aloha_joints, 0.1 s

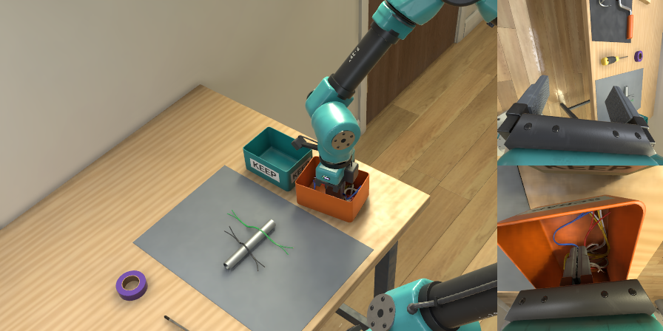R joints -2 48 95 147 -40 46, 621 -132 832, 3 -1 -100, -32 -95 0, 0. L joints 14 18 118 80 -9 124, 546 383 967, 65 8 -76, 60 -67 44, 94. Camera 502 836 1879, 22 -68 -70, -97 -20 -11
[0.248, 0.308, 2.058, 1.401, -0.166, 2.160, 1.00, -0.031, 0.843, 1.666, 2.564, -0.695, 0.806, 0.00]

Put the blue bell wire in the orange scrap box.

[0.248, 0.308, 2.058, 1.401, -0.165, 2.160, 1.00, -0.031, 0.843, 1.666, 2.565, -0.696, 0.806, 0.28]
